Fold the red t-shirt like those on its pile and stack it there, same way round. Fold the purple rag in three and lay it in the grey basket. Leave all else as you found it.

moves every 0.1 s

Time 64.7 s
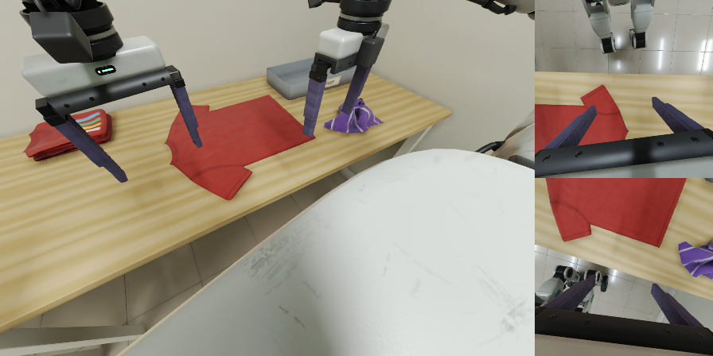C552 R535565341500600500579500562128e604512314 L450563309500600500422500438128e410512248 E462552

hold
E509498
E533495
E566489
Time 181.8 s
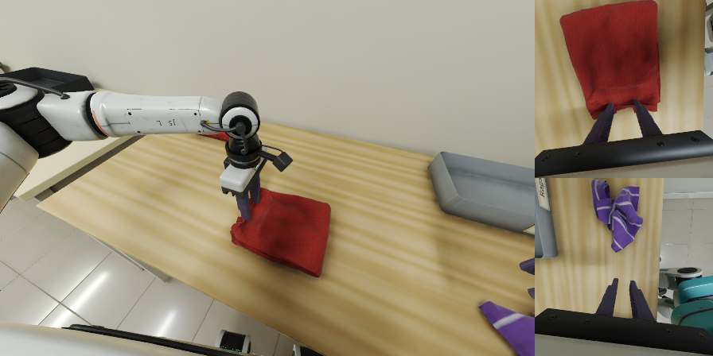C546 R586567265500600500447500415026e635528216 L488603320500600500463500407046e414532307 E509546

L500483500
L501484500500500500514
L502488500
L505491498500500500527
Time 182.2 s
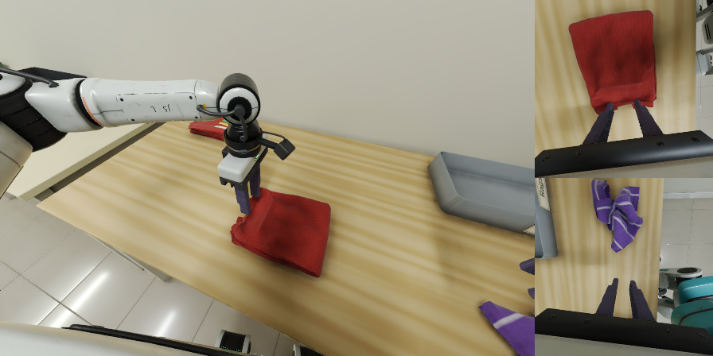C546 R586567265500600500447500415026e635528216 L489597320500600500463500407059e415529307 E509546

L509492496
L514492495500500500517
L518493493
L521494491500500500514
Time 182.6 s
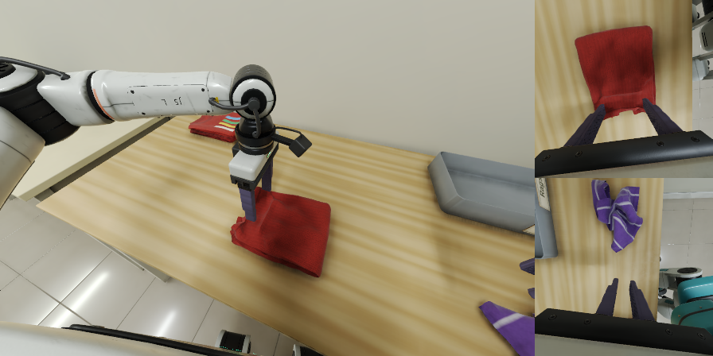C546 R586567265500600500447500415026e635528216 L495594318500600500463500407097e420527308 E509546

L524495490
L527495490500500500513e527494504
L530496489e528493503
L529498489
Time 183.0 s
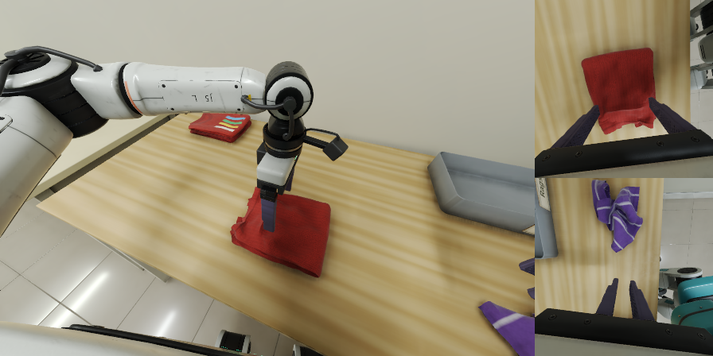C546 R586567266500600500447500415026e635528216 L508592313500600500463500407114e431525310 E509546

L518500493
L506500497
R499500500
L500500500
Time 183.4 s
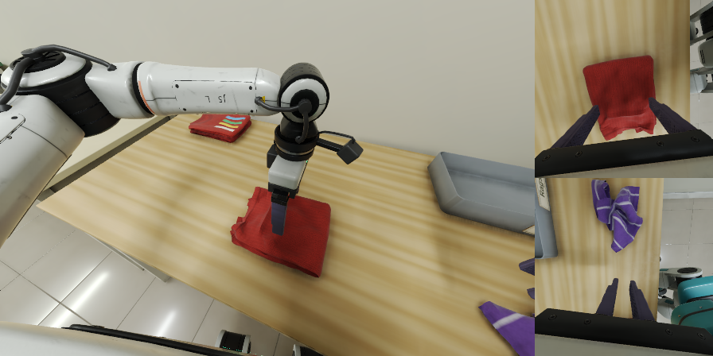C546 R586567265500600500447500415026e635528216 L511592312500600500463500407114e436525310 E509546

L501501500500500500491
L501504495
L502507491500500500481
L503508489
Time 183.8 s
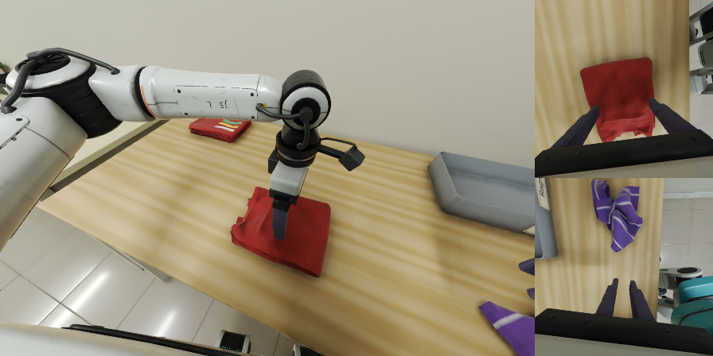C546 R586567265500600500447500415026e635528216 L511594309500600500463500407103e436525310 E509546

L503509489500501500471
L502509491
L502508493500500500490
L502508494
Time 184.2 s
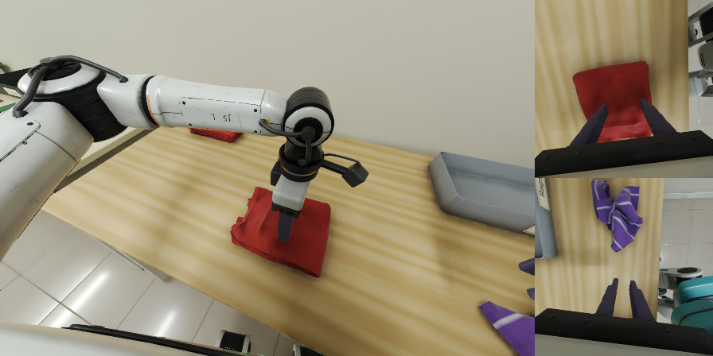C546 R586567265500600500447500415026e635528216 L512598305500600500462500407075e438527310 E509546

L501508496
L501508498
L501508499
L500508499
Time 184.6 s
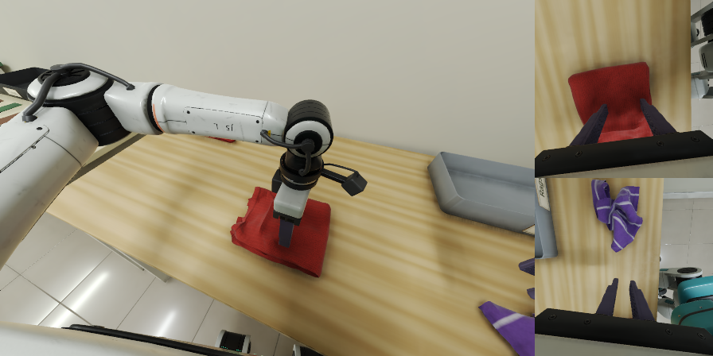C546 R586567265500600500447500415026e635528216 L513601304500600500462500407075e438529311 E509546

L500508499
L500508500
L501508500
L501508500
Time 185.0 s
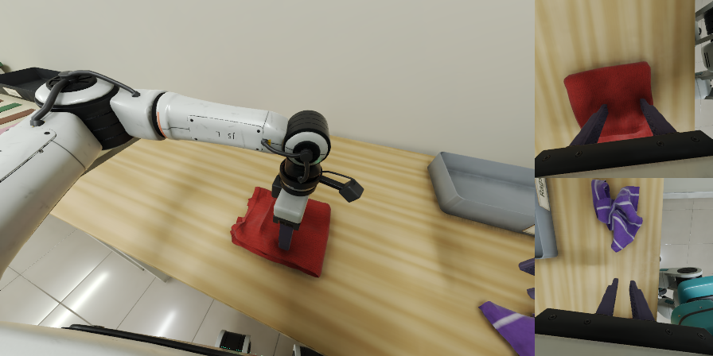C546 R586567265500600500447500415026e635528216 L513605304500600500462500407075e438531311 E509546

L500508500
L500508500
L500507500
L500507500
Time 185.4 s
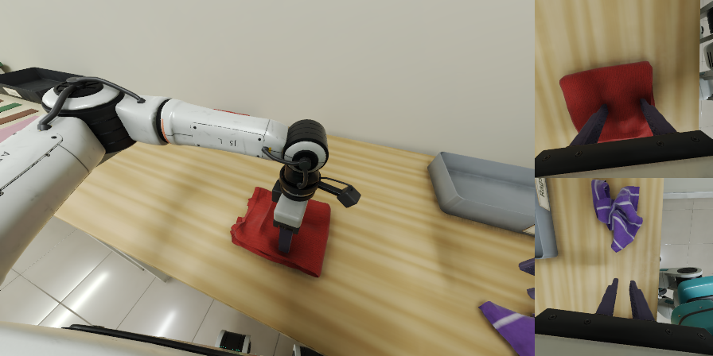C546 R586567265500600500447500415026e635528216 L513608304500600500462500407075e439532311 E509546

L500507500
L500505500
hold
hold
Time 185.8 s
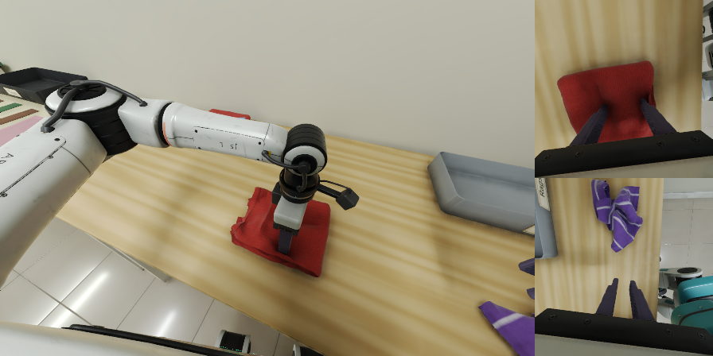C546 R586567266500600500447500415026e635528216 L513610304500600500462500407075e439533311 E509546

L499501501500496500500
L498502502500492500500
L497502503500491500500
L495502504500490500500
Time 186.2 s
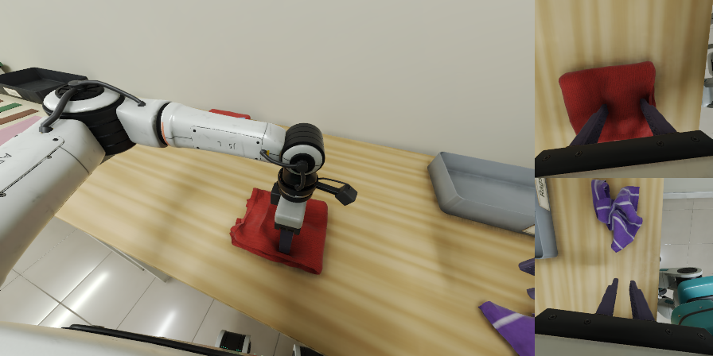C546 R586567265500600500447500415026e635528216 L512610305500600500473500404075e438533311 E509546

L494502505500486500500
L492502506500483500500
L490502507500481500500
L488502508500481500500
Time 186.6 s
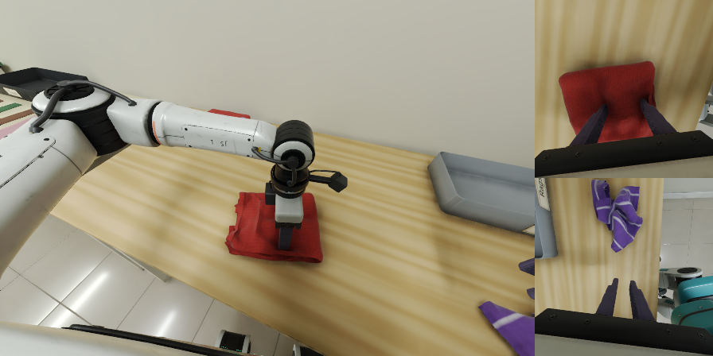C546 R586567265500600500447500415026e635528216 L509610307501600500497500400075e435534311 E509546

L485502510500481500500
L483502511500480501500
L481502511500480501500
L480502512500481501500
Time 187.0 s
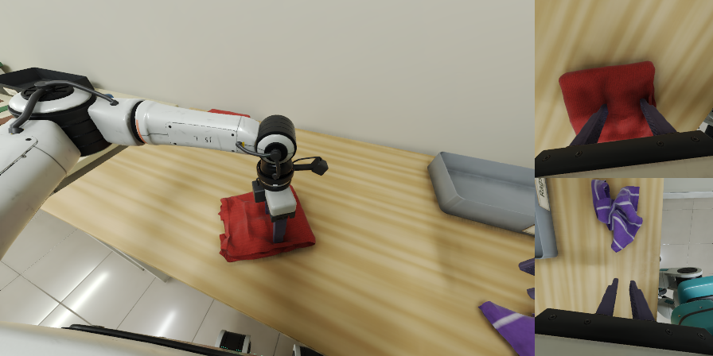C546 R586567266500600500447500415026e635528216 L502610312501600500526500403075e428534310 E509546

L479502512500481500500e483498497
L478502513500481500500e482496496
L477502513500481501500
L476501513499481501500
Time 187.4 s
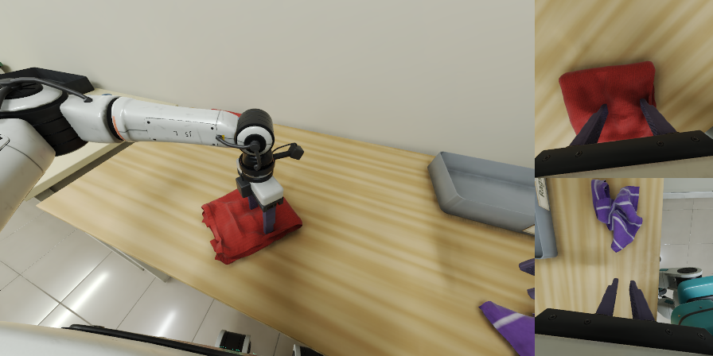C546 R586567265500600500447500415026e635528216 L493609317500600500552500414075e420532309 E509546

L475502513499480501500
L475502513500480500500
L475502513500481500500
L475502513500481501500
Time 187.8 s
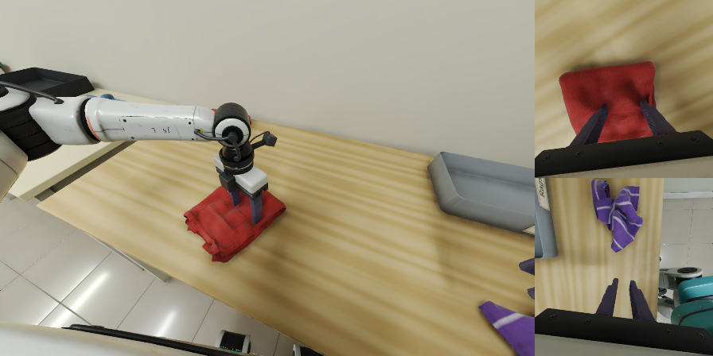C546 R586567266500600500447500415026e635528216 L483610323501600500574499433075e411533306 E509546

L476502512500481501500
L476502511500481501500
L476502511500481501500
L477502510500481500500
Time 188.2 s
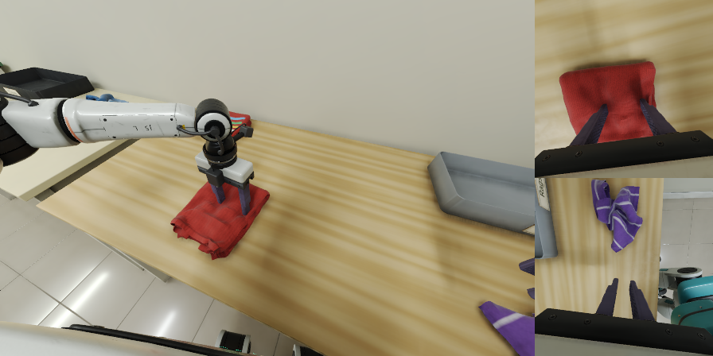C546 R586567265500600500447500415026e635528216 L474610327500600500590500456075e404533303 E509546

L478502509500481500500
L478502508500482501500
L478502508500483501500
L477502508499483500500
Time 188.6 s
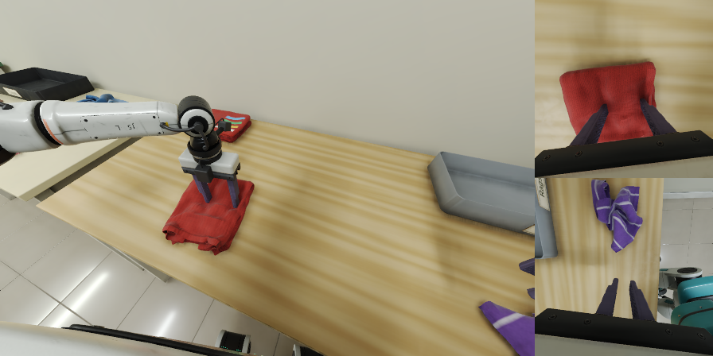C546 R586567265500600500447500415026e635528216 L465610331501600500598500481075e398533300 E509546

L477502507499483500500
L478502506500483501500
L478502506500483501500
L477502507500483500500e487497490
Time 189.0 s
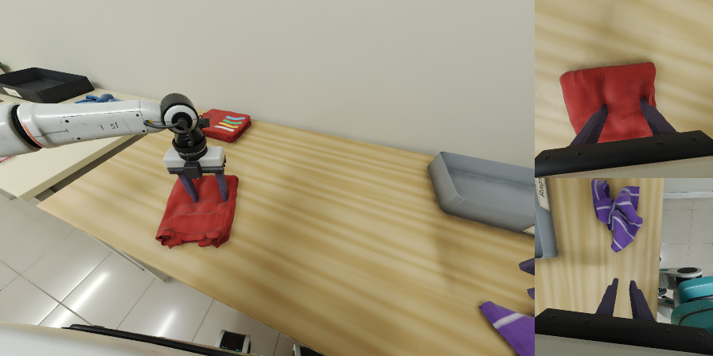C546 R586567266500600500447500415026e635528216 L456610334501600500600499506075e392534296 E509546

L477502507500483500500
L477502506500483501500
L477502505500483501500
L476502505500483500500
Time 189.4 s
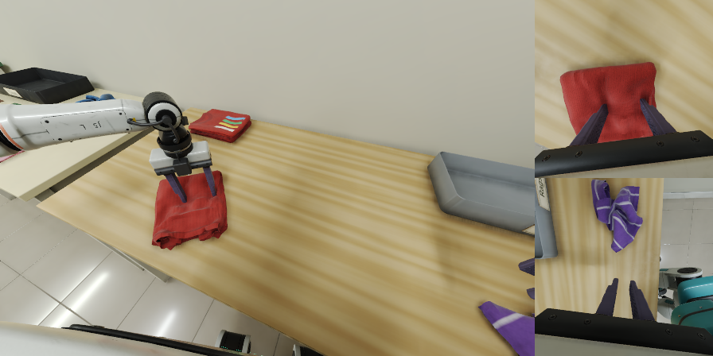C546 R586567265500600500447500415026e635528216 L448610336500600500596500528075e387533292 E509546

L476502505499482500500
L477502505499482500500
L477502505500483501500
L476502504500483501500
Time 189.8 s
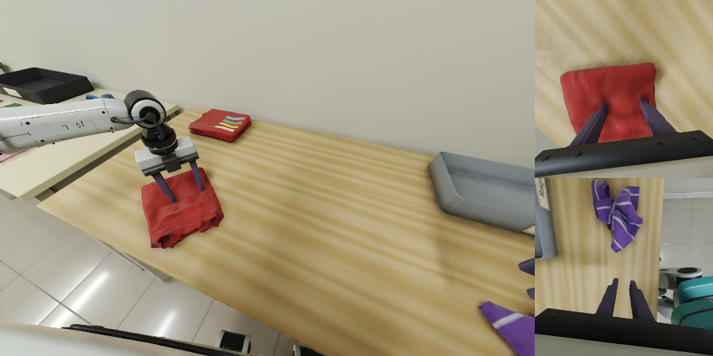C546 R586567265500600500447500415026e635528216 L437610338500600500584500554075e383534288 E509546

L476502503500483500500
L475502503500483500500
L476502504500483501500
L476502503500483501500
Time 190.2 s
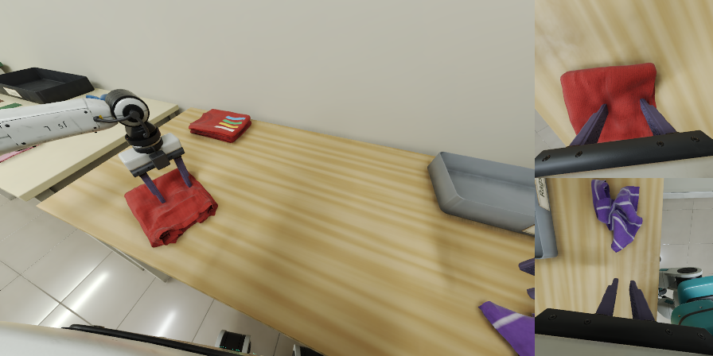C546 R586567265500600500447500415026e635528216 L428610340500600500568500574075e379534284 E509546

L475502503500483500500
L476502502499484500500
L485502501499490500500
hold
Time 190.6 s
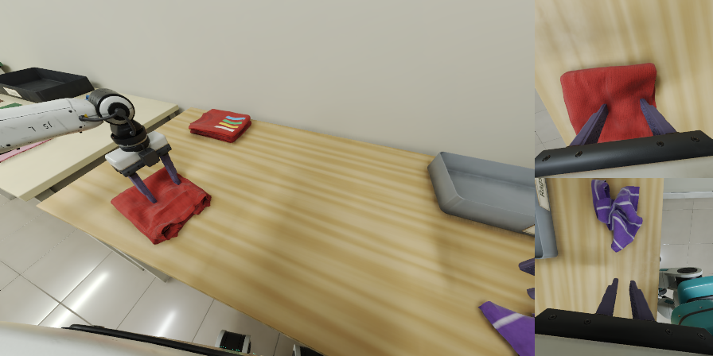C546 R586567265500600500447500415026e635528216 L420610341501600500553500585075e376535280 E509546

hold
hold
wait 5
L491502499500497501500
L484502497500495501500
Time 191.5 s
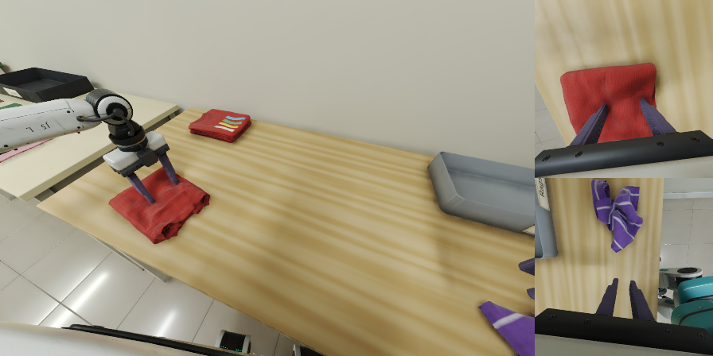C546 R586567265500600500447500415026e635528216 L418610341500600500551500586075e376535280 E509546

L481502496500494500500
L482502495500494500500
L482502495500494500500
L483502495500494500500
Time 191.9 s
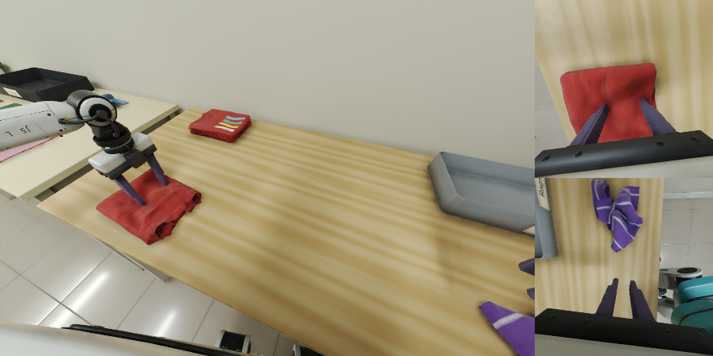C546 R586567265500600500447500415026e635528216 L412610339501600500544499590075e373535275 E509546

L484502494500494501500
L485502493499494501500
L486502493499496500500
L486502492
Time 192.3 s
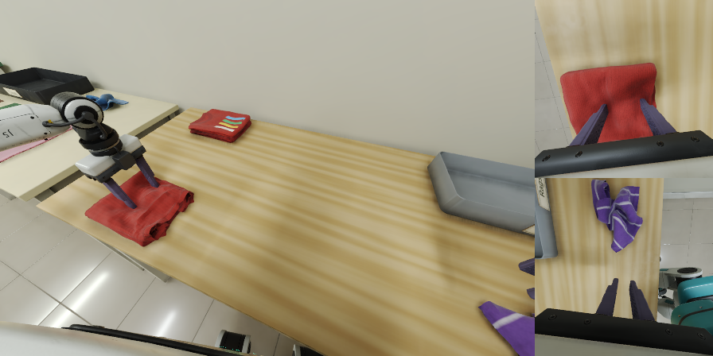C546 R586567265500600500447500415026e635528216 L405610336501600500537500593075e370536271 E509546

L486502492
L487502492
L487502492
L487502491
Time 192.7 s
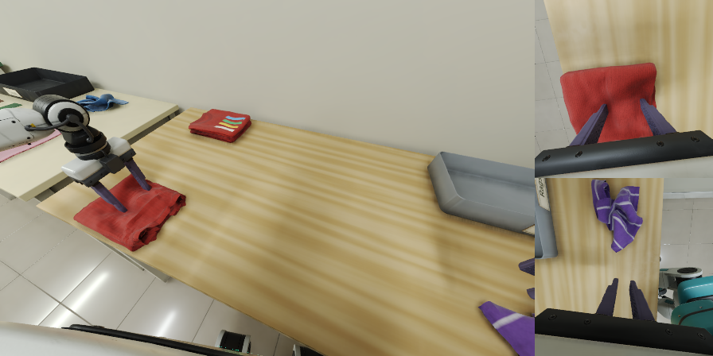C546 R586567265500600500447500415026e635528216 L400610333501600500537500593075e368536266 E509546

L488502491
L488502491
L489502490500499501500
L489502490
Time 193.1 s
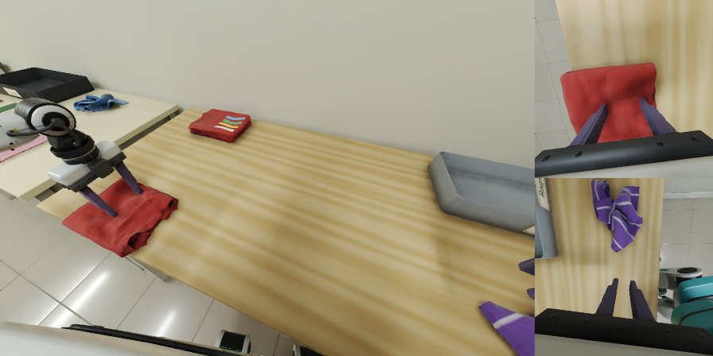C546 R586567265500600500447500415026e635528216 L396610329500600500536500593075e366537261 E509546

L490502489
L490502489
L491502489
L492502489
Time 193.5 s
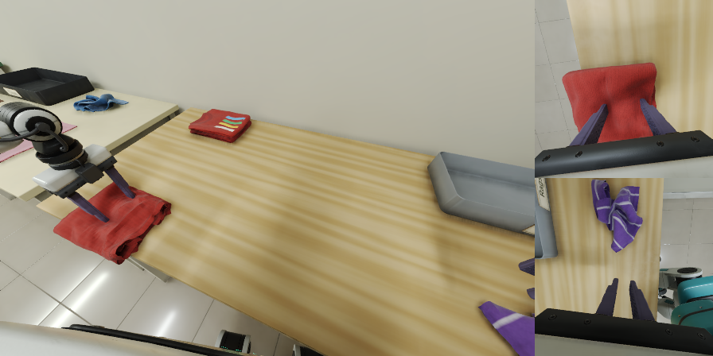C546 R586567265500600500447500415026e635528216 L392610325500600501536499593075e364537256 E509546

L495502492
hold
hold
L499497499
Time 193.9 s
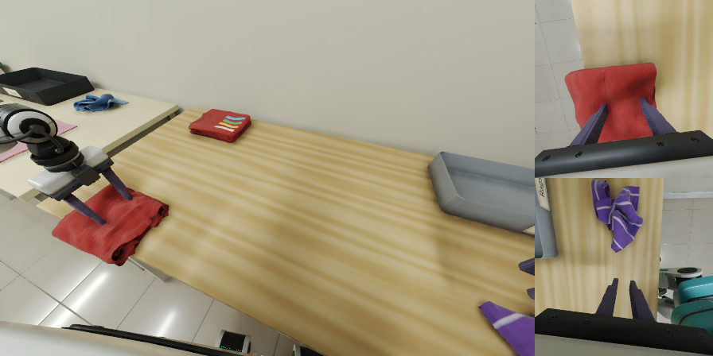C546 R586567265500600500447500415026e635528216 L391610324500600500536500593075e364537254 E509546

L499492499
L499488499
L500486500
L500485500
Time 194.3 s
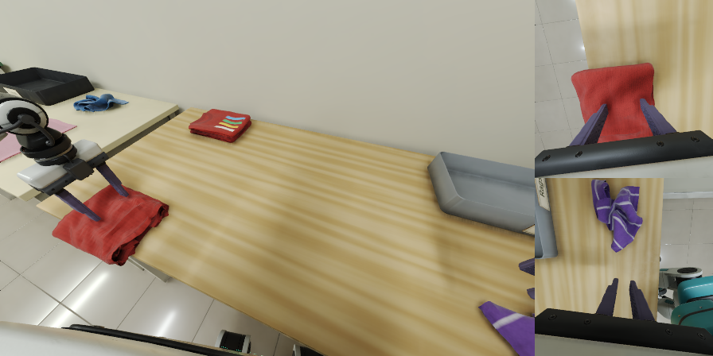C546 R586567265500600500447500415026e635528216 L391604324500600500536500593075e364537254 E509546

L500484500500500500503
L500483500500501500500
L501483499500502500506
L502482498500503500500
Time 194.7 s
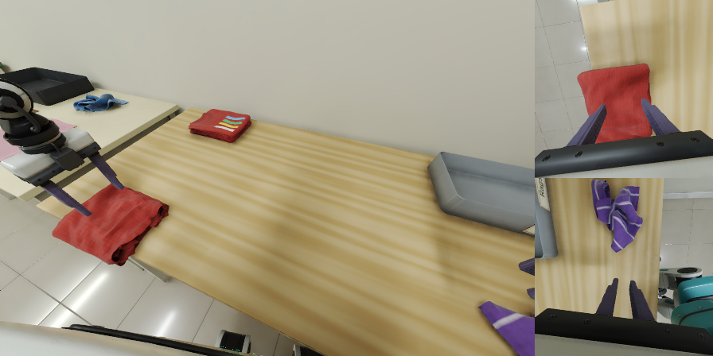C546 R586567265500600500447500415026e635528216 L391597324500600500538500593081e364536254 E509546

L502481497500503500503
L503480496499503500500
L504479494499503500503
L504478494500503500500
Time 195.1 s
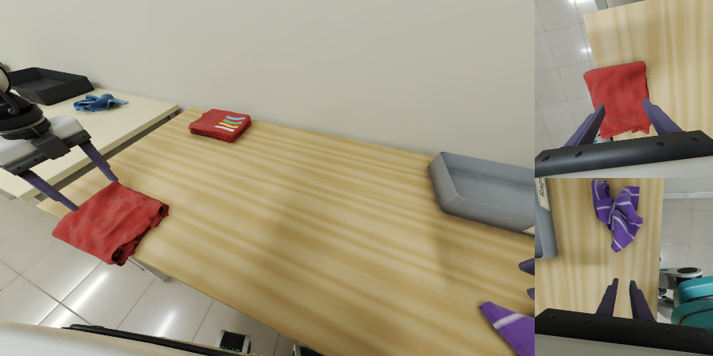C546 R586567265500600500447500415026e635528216 L393587321500600500542500591087e364536254 E509546

L504477493500502500503
L505476493500502500500
L505477494500503500500
L503486496
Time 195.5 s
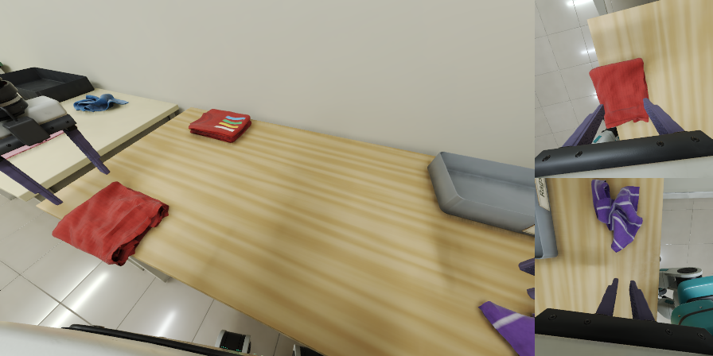C546 R586567265500600500447500415026e635528216 L395577319500600501545499589090e364535254 E509546

hold
hold
hold
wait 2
B499500496
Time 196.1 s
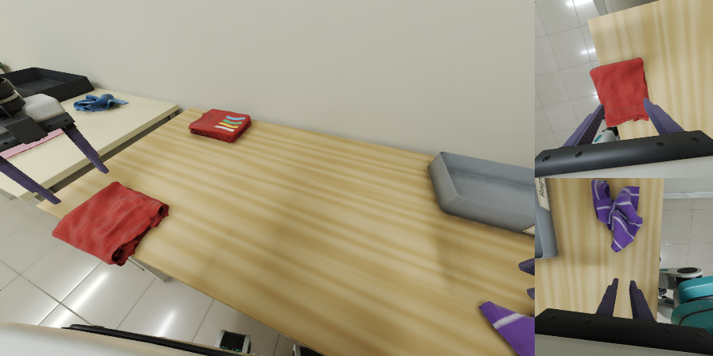C546 R586567265500600500447500415026e635528216 L395577319500600500545500589090e364535254 E509546

B498500489
B497500481
B496500474
L501500500 B495500467
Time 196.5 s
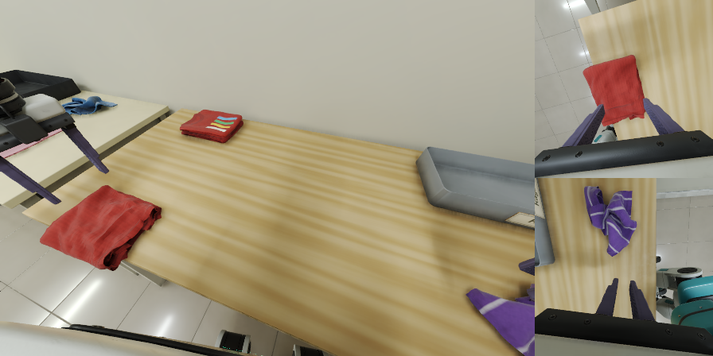C546 R586567265500600500447500415026e635528215 L395577319500600500545500589090e364535254 E509546

R501500499 B494500460
B493500453
L501500501 B491501447
B490501441
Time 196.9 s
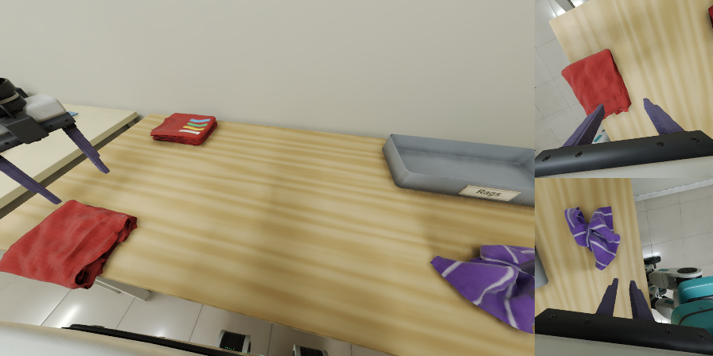C546 R586567265500600500447500415026e635528215 L395577319500600500546500589090e364534255 E509546

B490501436
B490500432
B489501428
R500500499 B488501424
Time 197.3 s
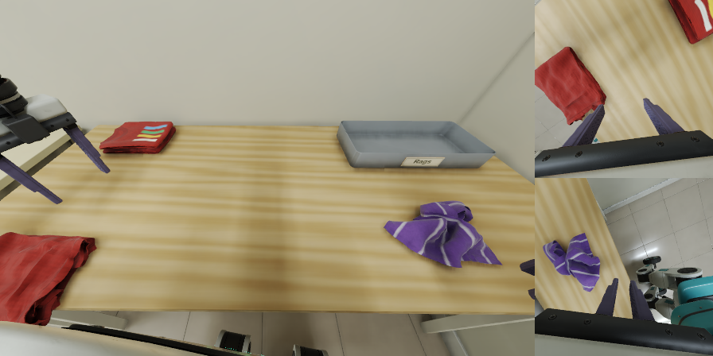C546 R586567265500600500447500415026e635528215 L395577319500600500545500589090e364534255 E509546

B487501421
B487501420
B487501419
L500500500 B488501418
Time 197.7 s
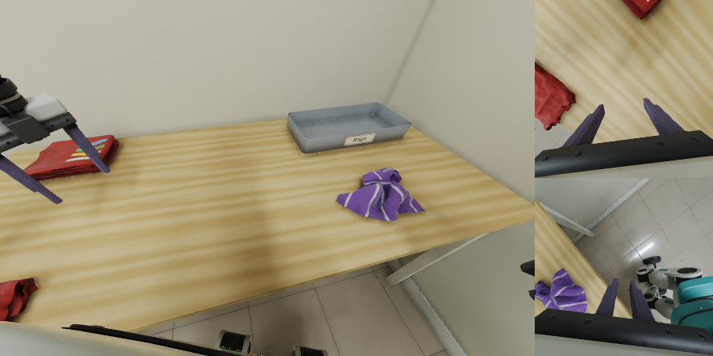C546 R586567265500600500447500415026e635528215 L395577319500600500545500589090e364534255 E509546

B488501418
B487501419
B487501420
B488501423
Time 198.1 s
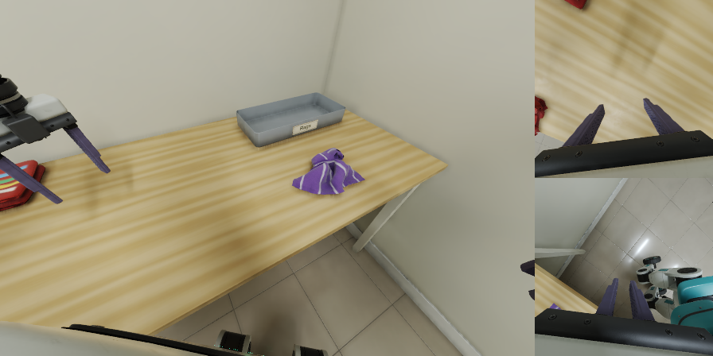C546 R586567265500600500447500415026e635528215 L395577319500600500545500589090e364534255 E509546

B489501426
B489500430
B489500434
B490501439
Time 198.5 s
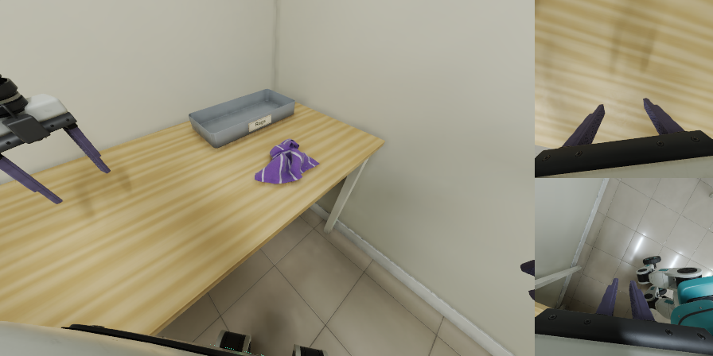C546 R586567265500600500447500415026e635528215 L395577319500600500545500589090e364534255 E509546

B492501444
L499500500 B493500450
R500500501 B493500457
B494500464
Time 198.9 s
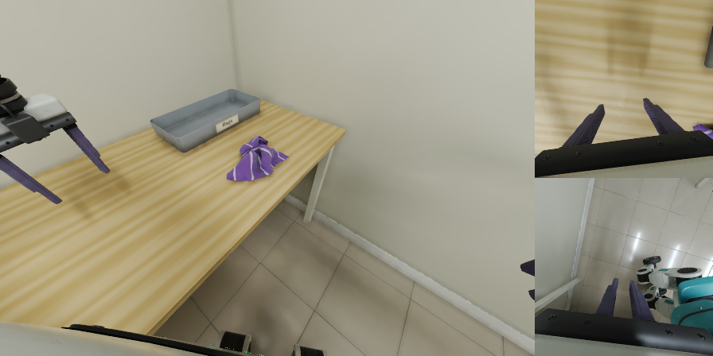C546 R586567265500600500447500415026e635528215 L395577319500600500545500589090e364534255 E509546

B495500471
L499501500 B497500478
B498500485
R499500501 L499500499 B499500493
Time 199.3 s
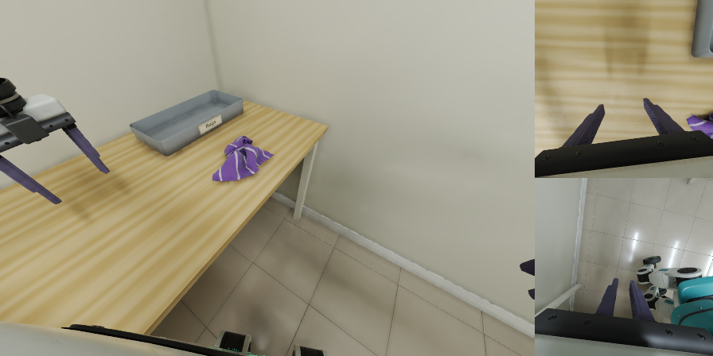C546 R586567265500600500447500415026e635528215 L395577319500600500545500589090e364534255 E509546

B494500498
B483500500
B469500500
B456500500
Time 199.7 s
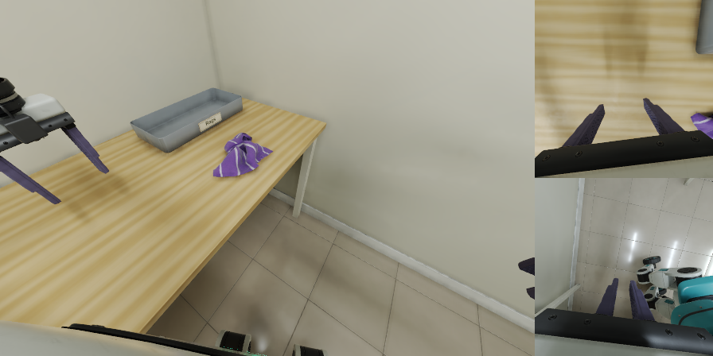C546 R586567265500600500447500415026e635528215 L395577318500600500545500589090e364534254 E509546

B447500500
B443500500
B442500500
B446500500
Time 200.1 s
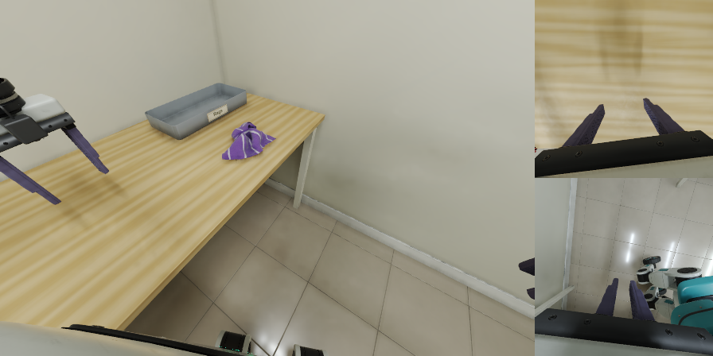C546 R586567265500600500447500415026e635528216 L395577318500600500545500589090e364535254 E509546

B454500500
B466500500
B480500499
B493500500
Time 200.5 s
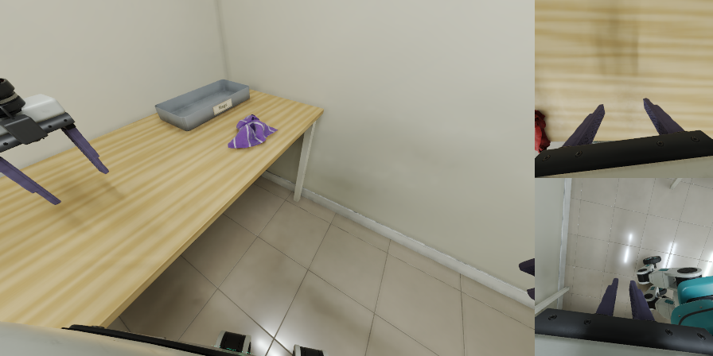C546 R586567266500600500447500415026e635528216 L395577319500600501545499589090e364535255 E509546

L500501502499500500500 B499500506
B499500515
B496500524
B493500532
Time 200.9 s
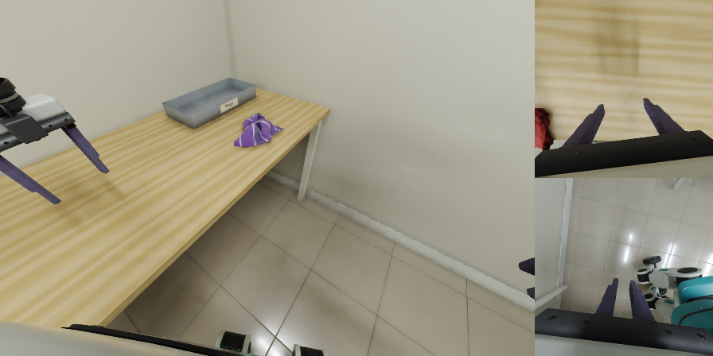C546 R586567265500600500447500415026e635528216 L395577319500600500545500589090e364534255 E509546

L499500499 B491500541
B490500549
R499500500 B489499555
B488499561
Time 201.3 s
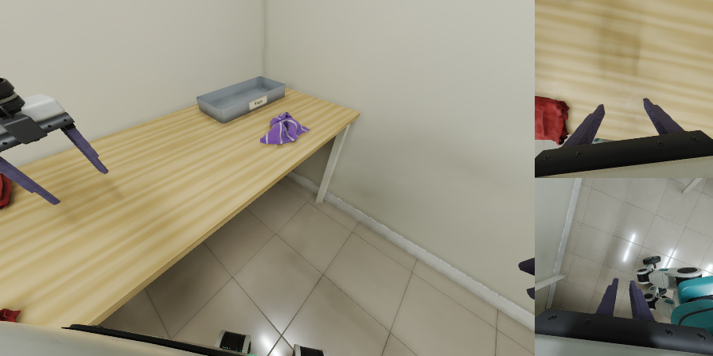C546 R586567266500600500447500415026e635528216 L394577318500600500545500589090e364535254 E509546

R500500501 L500500499 B487499567
B486499572
B485499576
B485499578
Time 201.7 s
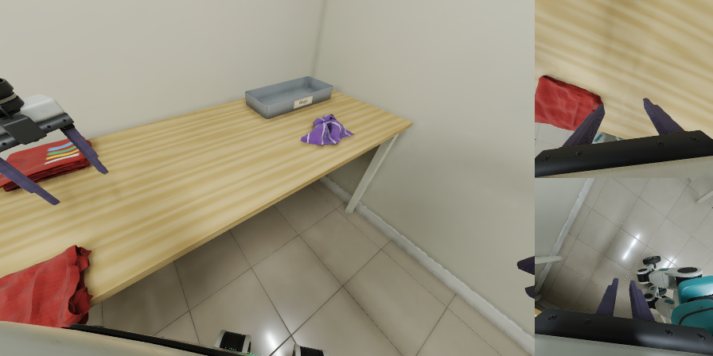C546 R586567266500600500447500415026e635528216 L394577318500600500545500589090e364535254 E509546

B485499579
B485499580
B485499580
B485499578
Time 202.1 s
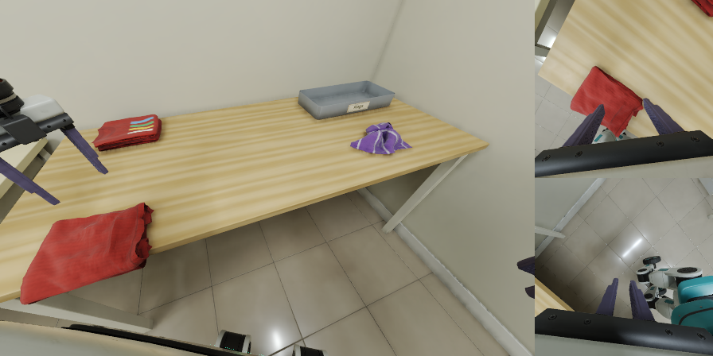C546 R586567266500600500447500415026e635528216 L394577318500600500545500589090e364535254 E509546

B485499576
B486499573
B487499568
B488499562
